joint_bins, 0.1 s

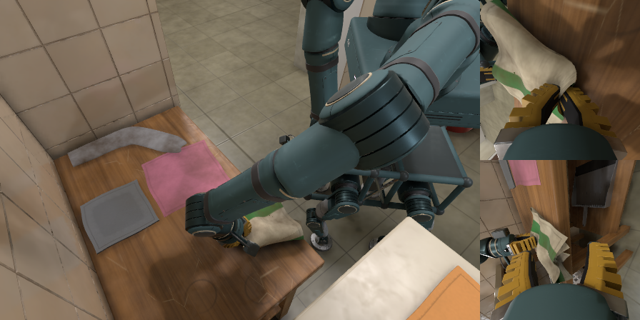R joints -48 98 1 101 10 -61 74, 344 287 584, 54 63 -57, -37 -43 -82, 69. L joints 59 70 27 75 133 -58 -53, 439 448 576, -27 -29 -92, 62 68 -40, 1. Torso joints 18. Camera 366 764 1231, 12 -64 -76, -99 -16 -3

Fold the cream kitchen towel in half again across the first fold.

131 131 126 123 125 130 129 181 128 128 128 128 128 128 128 3 128
